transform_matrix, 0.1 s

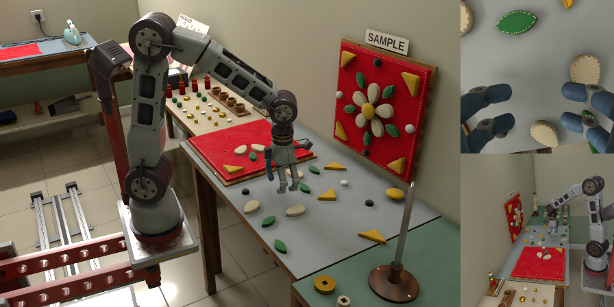R 676 -172 52, -1 1 -100, -9 -100 -1, 50, tips 18 -33 133, 18 33 133, -18 33 132, -18 -33 132. Base. Camera 206 -1093 756, 28 82 -50, 93 -35 -5
matrix: 0.996 -0.086 -0.009 0.676 -0.085 -0.996 0.009 -0.172 -0.009 -0.008 -1.000 0.052; gripper: 0.050; thumb: 0.018 -0.033 0.133; index: 0.018 0.033 0.133; middle: -0.018 0.033 0.132; ring: -0.018 -0.033 0.132
base: 0.000 0.000 0.000

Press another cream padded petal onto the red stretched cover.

matrix: 0.997 0.080 -0.006 0.701 0.080 -0.997 0.000 -0.223 -0.006 0.000 -1.000 0.043; thumb: 0.018 -0.033 0.132; ring: -0.018 -0.034 0.132
